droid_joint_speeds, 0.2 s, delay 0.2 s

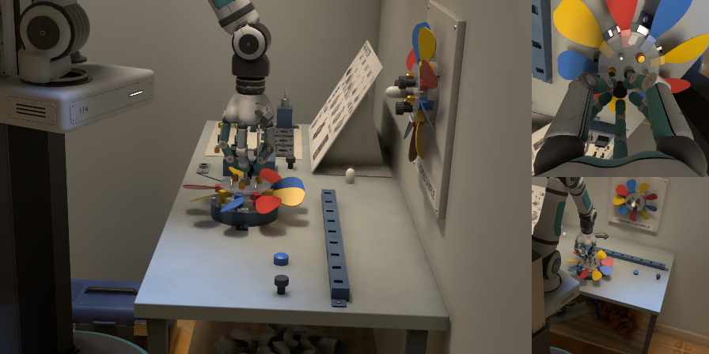R joints -18 20 128 0 32 -155, 447 127 105, 0 0 -100, -99 14 0, 28, tips 0 -22 147, 21 -7 146, 13 18 147, -13 18 147, -21 -7 147. Torso joints 633. Camera 1183 -1358 614, -40 86 -31, 90 43 3

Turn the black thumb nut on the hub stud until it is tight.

[-0.01, 0.01, -0.01, -0.02, 0.01, -0.06, 0.82, 0.000, 0.000, 0.000, 0.008, 0.003, -0.001, 0.000, 0.000, 0.000, 0.000, 0.000, 0.000, 0.000, 0.000, 0.000, 0.000]
